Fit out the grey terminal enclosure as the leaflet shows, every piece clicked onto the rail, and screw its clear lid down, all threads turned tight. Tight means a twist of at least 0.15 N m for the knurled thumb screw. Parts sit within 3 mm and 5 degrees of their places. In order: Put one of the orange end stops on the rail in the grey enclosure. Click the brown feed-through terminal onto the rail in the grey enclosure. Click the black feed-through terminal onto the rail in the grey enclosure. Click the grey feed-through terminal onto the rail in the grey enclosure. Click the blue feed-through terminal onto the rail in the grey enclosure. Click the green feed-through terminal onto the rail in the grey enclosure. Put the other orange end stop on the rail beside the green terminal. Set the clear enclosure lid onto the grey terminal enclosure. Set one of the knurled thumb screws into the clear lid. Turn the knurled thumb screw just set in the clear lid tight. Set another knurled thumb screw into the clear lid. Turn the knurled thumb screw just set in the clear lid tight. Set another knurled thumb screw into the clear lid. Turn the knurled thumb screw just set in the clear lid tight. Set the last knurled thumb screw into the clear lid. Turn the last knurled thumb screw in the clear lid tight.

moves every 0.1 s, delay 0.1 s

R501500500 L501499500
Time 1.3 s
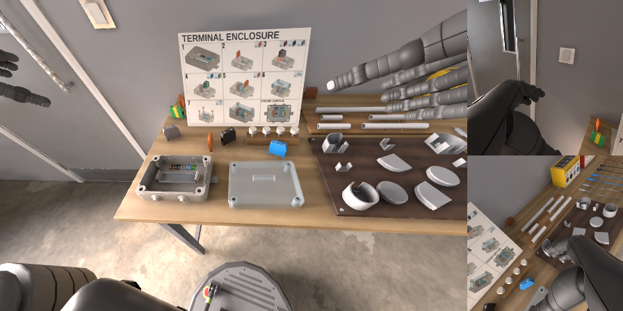C550 R542525297456567559590527536096t515488623i521606624m504606625r487607622l472604602e613503238 L411525315530566568570533437096t515512623i521394624m504394625r487393622l472396602e366549225 E518541

R501497500 L501497500e500497497
R501492499e500499506 L501492499e501488491
R501485498e500497509 L501485498e501478487
R501480499501500500500e499493508 L501479498501500500500e500472488
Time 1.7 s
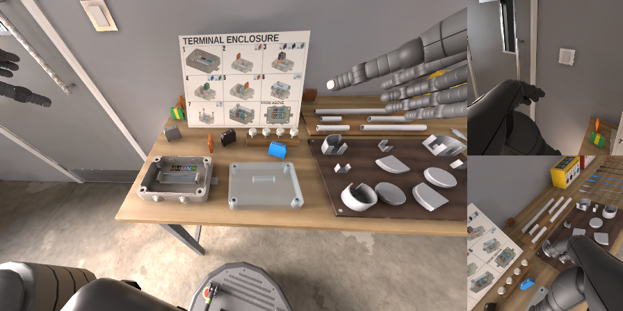C549 R542525298456568559590526536096t515488623i521606624m504606625r487607622l472604602e613505239 L412524315530566568570533437096t515512623i521394624m504394625r487393622l472396602e367549224 E518541

R501474499e498487506 L501473499e499468492
R501473500e498485504 L501473500e498467495
R501475501e498483502 L502475501e498468496
R502478501e498483500 L502477501e498470497
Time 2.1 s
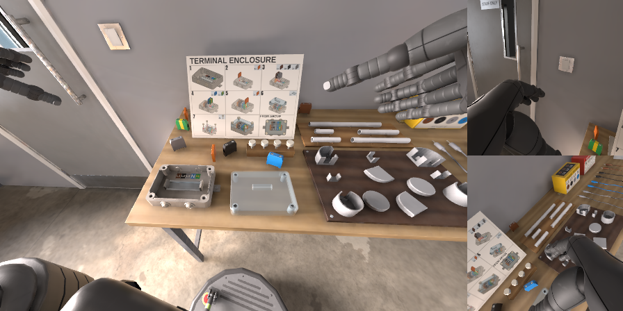C547 R544524302456567560590526536096t515488623i521606624m504606625r487607622l472604602e614510247 L413524320531566569570534437096t515512623i521394624m504394625r487393622l472396602e368546226 E518541

R502479501e499483500 L502477501e498471497
R502479501e499483500 L502478501e498472497
R502479501e499483500 L502478501e498472497
R502478502e498482500 L502477502e498471498
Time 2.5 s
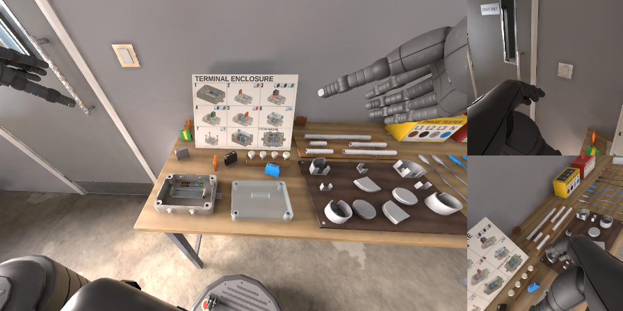C545 R546526307457567560590526536096t515488623i521606624m504606625r487607622l472604602e614514252 L415526325531566569570534437096t515512623i521394624m504394625r487393622l472396602e369545230 E518541

R502479502e498482500 L502478502e498472498
R502478502e499482500 L502478502e499472498
R502479502e499482501 L502478502e499473498
R502478502499500500500e498482502 L502477502499500500500e499472499
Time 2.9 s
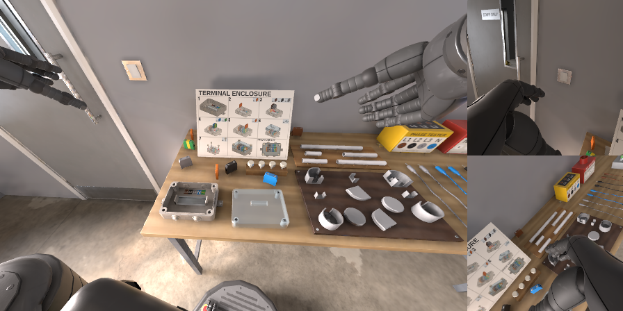C543 R547527311457567560590526536096t515488623i521606624m504606625r487607622l472604602e615517255 L416527329531566569570534437096t515512623i521394624m504394625r487393622l472396602e369544232 E518541

R502479502e498483502 L502478502e499473499
R502482502e499486503 L502481502e500475497
R502486502e500489504 L502485501e500477494
R502492501e501494504 L502491501e501483494
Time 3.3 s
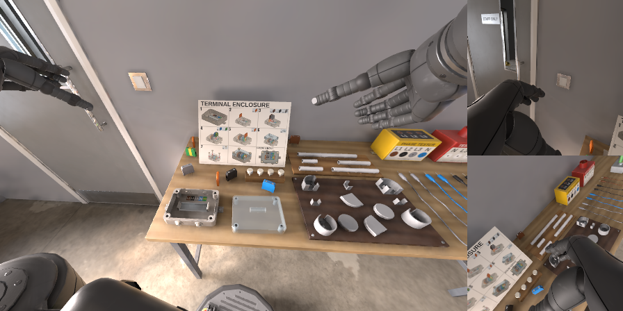C542 R548528314457568560590526536096t515488623i521606624m504606625r487607622l472604602e615519259 L417528332531566568570533436096t515512623i521394624m504394625r487393622l472396602e370542234 E518541

R502497501500500501500e500499503 Le501492496
hold
hold
hold
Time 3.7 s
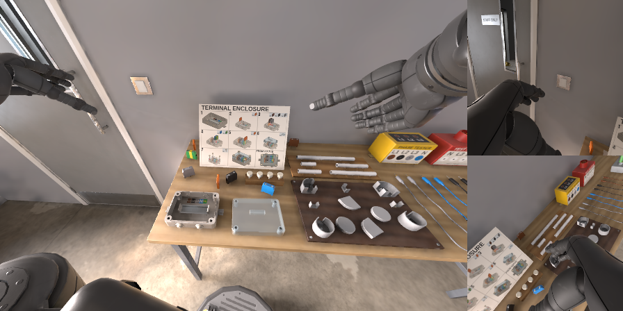C542 R548530315456567559590527536096t515488623i521606624m504606625r487607622l472604602e616521260 L417530332531566568570533436096t515512623i521394624m504394625r487393622l472396602e370540233 E518541

hold
L502499501
B501500505
B502500515
R502500501 B503501526
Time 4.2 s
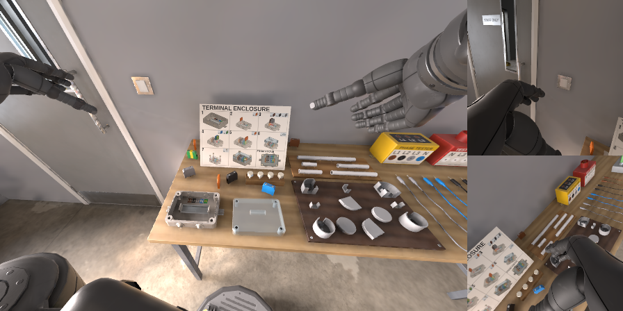C542 R548530315456567560589527536096t515488623i521606624m504606625r487607622l472604602e616521260 L417530333531566568570533436096t515512623i521394624m504394625r487393622l472396602e370540234 E518541

B505502536
B507502545
B508502554
B508502562
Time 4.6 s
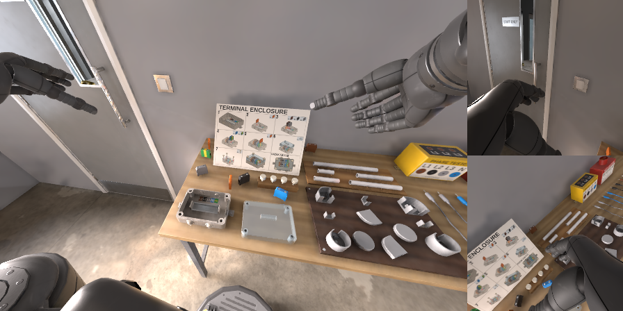C542 R548530315456567560589527536096t515488623i521606624m504606625r487607622l472604602e616521258 L417530333531566568570533436096t515512623i521394624m504394625r487393622l472396602e370540235 E518541

B509502568
B510503573
B510503576
B510503579
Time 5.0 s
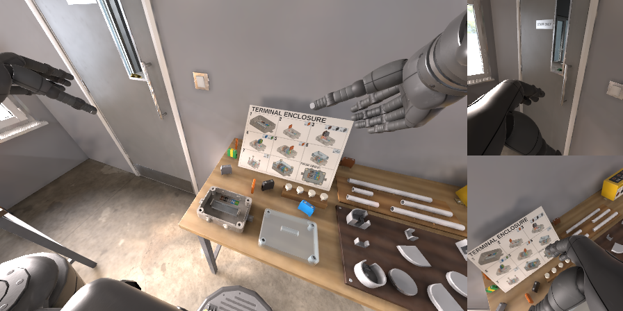C542 R548530315456567560589527536096t515488623i521606624m504606625r487607622l472604602e616521256 L417530333531566568570533437096t515512623i521394624m504394625r487393622l472396602e370540236 E518541

B511503579
B511503580
B511503577
B510503574
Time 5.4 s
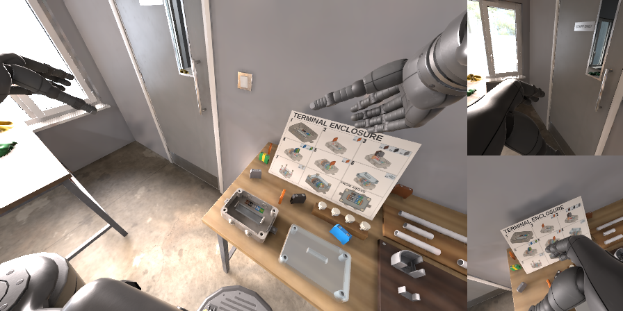C542 R548530315456567559589527536096t515488623i521606624m504606625r487607622l472604602e616521256 L417530333531566568570533436096t515512623i521394624m504394625r487393622l472396602e370540236 E518541

B510503569
B508502563
B507502555
B506502547
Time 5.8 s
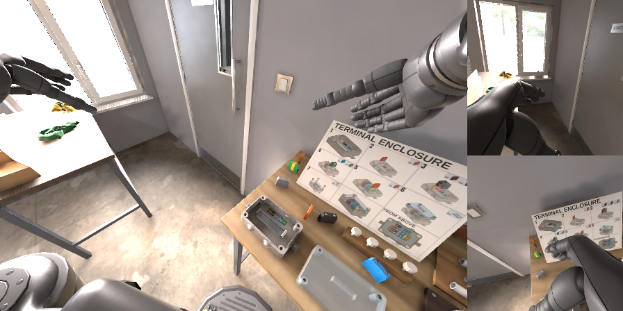C542 R548530315456567559589527536096t515488623i521606624m504606625r487607622l472604602e616521257 L417530333531566568570533436096t515512623i521394624m504394625r487393622l472396602e370540235 E518541

B506501537
B504501527
B502501518
hold
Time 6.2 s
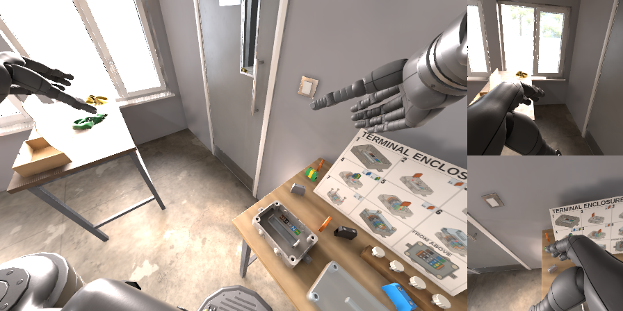C542 R548530314456567559589527536096t515488623i521606624m504606625r487607622l472604602e616521259 L417530332531566568570533436096t515512623i521394624m504394625r487393622l472396602e370540233 E518541

hold
hold
hold
hold
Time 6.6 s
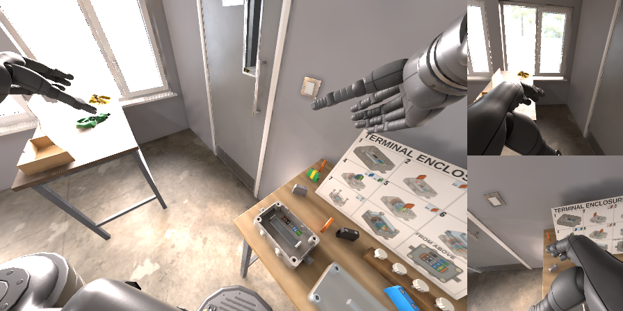C542 R548530315456567560589527536096t515488623i521606624m504606625r487607622l472604602e616521260 L417530333531566568570533437096t515512623i521394624m504394625r487393622l472396602e370540233 E518541

hold
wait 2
E498500
E483503
E454509
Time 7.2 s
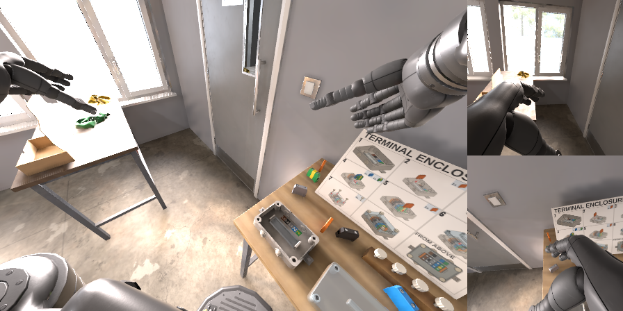C542 R547530315456567559589527536096t515488623i521606624m504606625r487607622l472604602e615521261 L417530332530566568570533437096t515512623i521394624m504394625r487393622l472396602e370540232 E517541

E419515
E389521
E372524
E370525
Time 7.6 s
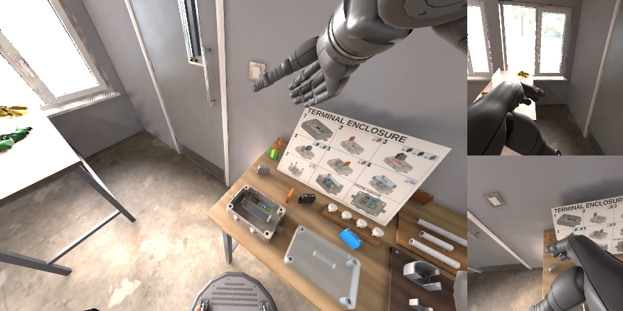C546 R515529326438567541572527564096t515488623i521606624m504606625r487607622l472604602e598520298 L386528298506566575587533464096t515512623i521394624m504394625r487393622l472396602e376539189 E498545

E384522
E413516
hold
hold
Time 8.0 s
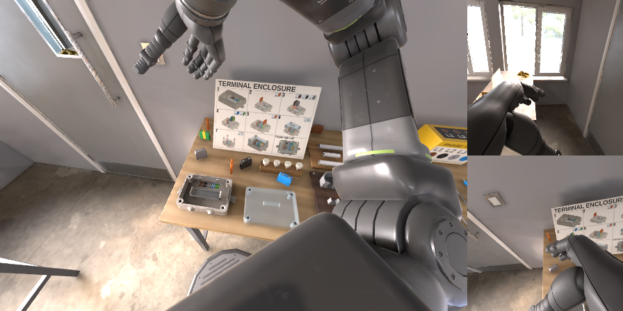C551 R469527323427567508535527590096t515488623i521606624m504606625r487607622l472604602e555518336 L367527240471566569594533508096t515512623i521394624m504394625r487393622l472396602e408537137 E470550

hold
hold
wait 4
Ri499500500m500490500r500497501
Ri497500500m500466493r500476499l501488505
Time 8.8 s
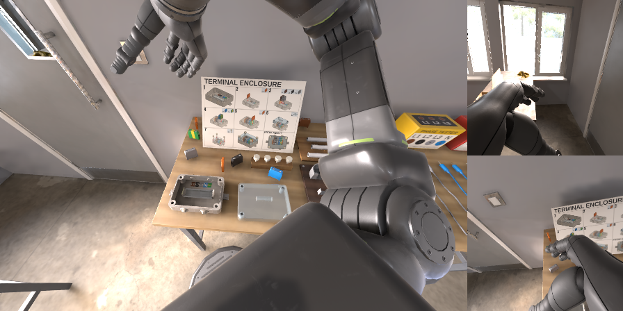C551 R465527322426567505530527591096t515488623i521606624m504606625r487607622l472604602e550518339 L367526234468566568594533512096t515512623i521394624m504394625r487393622l472396602e412537133 E468550

Ri495500500m501445471r501442481l505457504
Ri495500500m502450457r502439455l507437481
Rm502472461r502461450l505449456
Rm501491479l503476457
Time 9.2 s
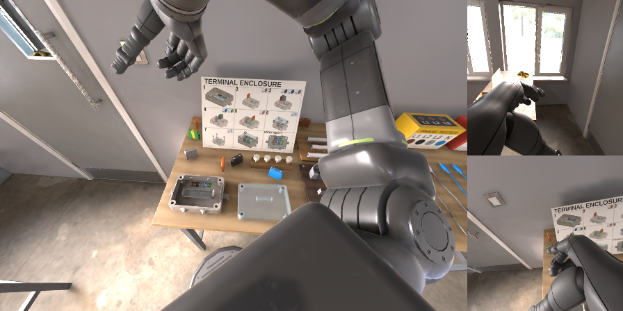C551 R465527322426567505530527591075t515488623i517605624m505552600r488551604l476562606e550518339 L367526234468566568594533512096t515512623i521394624m504394625r487393622l472396602e412537133 E468550

Rm501497492r501499488
Rm500500494l500501491
Rr501500498
Rr500500498l500501497
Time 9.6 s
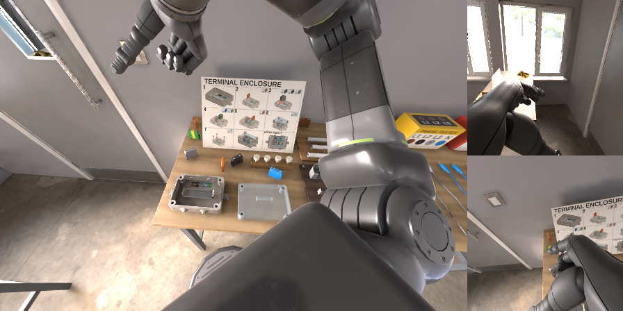C551 R465527322426567505530527591071t515488623i515605624m506543577r490540570l479538562e550518339 L367526234468566568594533512096t515512623i521394624m504394625r487393622l472396602e412537133 E468550

R500501501499500500500r500501496
R498503498497499501500
R495505495494498502500r500500498e501502501
R493508492491497503500e502501500
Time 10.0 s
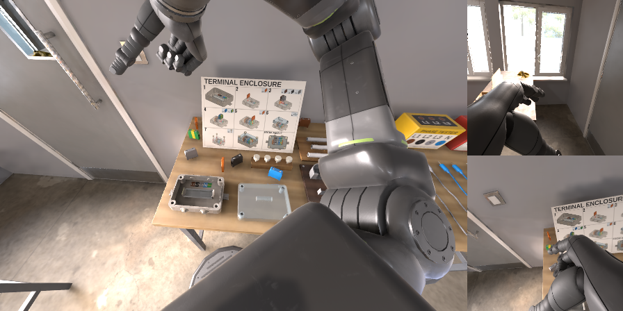C551 R464527321426567503530528591072t515488623i515605624m506544574r490540567l478539560e550518339 L367526234468566568594533512096t515512623i521394624m504394625r487393622l472396602e412537133 E468550

R492509489489496503500e502502501
R491511485486496504500e501504502
R489512481483496504500e501504502
R489513477480496505500e501505502
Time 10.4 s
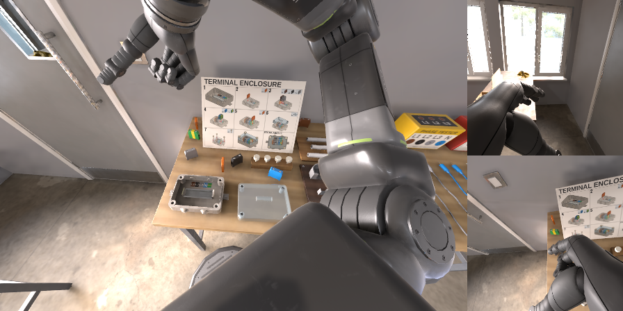C551 R461531315423563490524543587072t515488623i515605624m506544574r490540566l478539559e550519339 L367527234468566568594533512096t515512623i521394624m504394625r487393622l472396602e412537133 E468550

R489512473477496505500e502505502
R489510470473497506500e503506502
R489508468470498505500e503507503
R490504466467499505500e503509504
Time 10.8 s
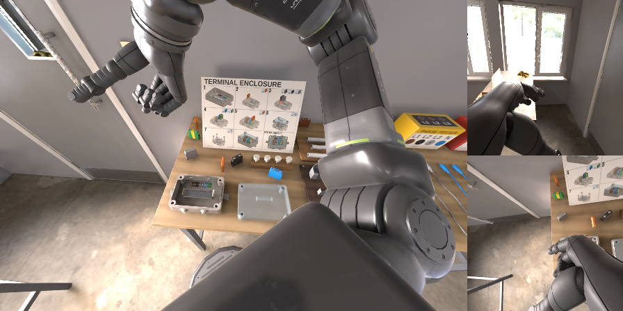C551 R456535303420550467516570569072t515488623i515605624m506544574r490540566l478539559e551521340 L367526234468566568594533512096t515512623i521394624m504394625r487393622l472396602e412537133 E468550

R491500465463500505500e503509503
R492495466460502504500e504509503
R492489467456504502500e504509503
R492483471453506501500e503510503
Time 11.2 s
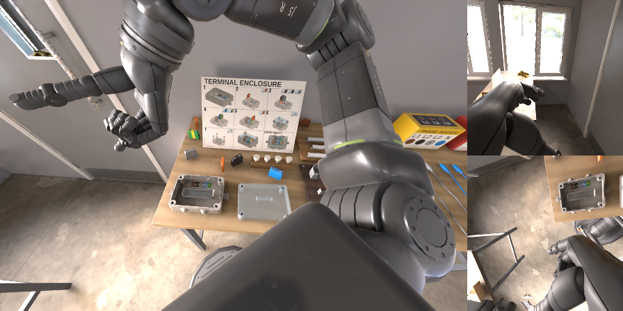C551 R451535287417523449510596526072t515488623i515605624m506544574r490540566l478539559e551524341 L367526234468566568594533512096t515512623i521394624m504394625r487393622l472396602e412537133 E468550

R491478478451508500500e504511503
R490474485449510498500e504511503
R488472495447512496500e504511503
R486471505445514494500e504511503
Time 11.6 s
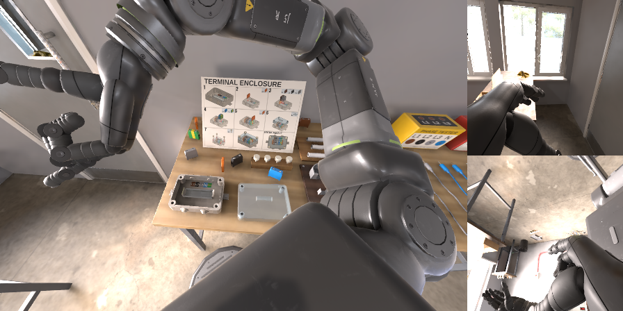C551 R447525277411489456510590458072t515488623i515605624m506544574r490540566l478539559e553527342 L367526234468566568594533512096t515512623i521394624m504394625r487393622l472396602e412537133 E468550

R485473516444515493500e504512503
R484477527443516491500e505512503
R483484537442518489500
R483493546442519488500
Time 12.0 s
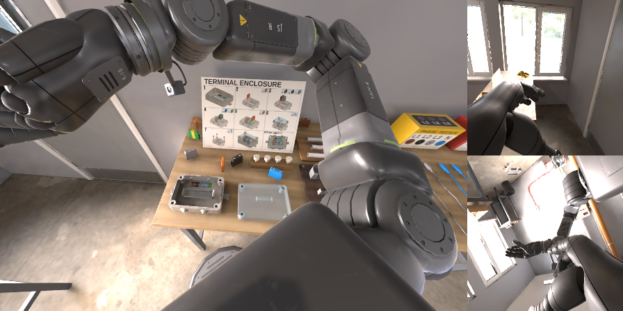C551 R440514283403477491501533405072t515488623i515605624m506544574r490540566l478539559e554531343 L367527234468566568594533512096t515512623i521394624m504394625r487393622l472396602e412537133 E468550

R484503552442520488500
R487514557442522487500
R491525559444523487500
R497535559445525488500e506509501
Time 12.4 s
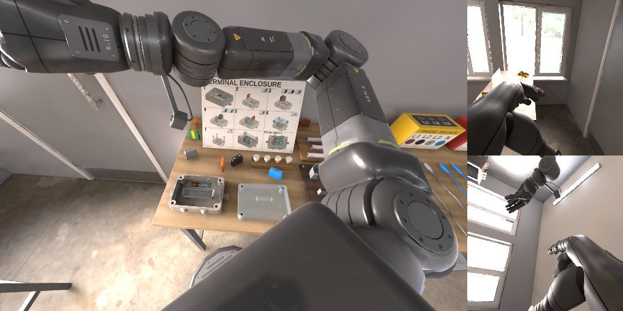C551 R433515304404505528472455415072t515488623i515605624m506544574r490540566l478539559e556535343 L367527234468566568594533512096t515512623i521394624m504394625r487393622l472396602e412537133 E468550

R503544556448526488500e505506500
R509550552451527488500e505505500
R515555549453529488500e504504500
R522560543457530489500e504506500
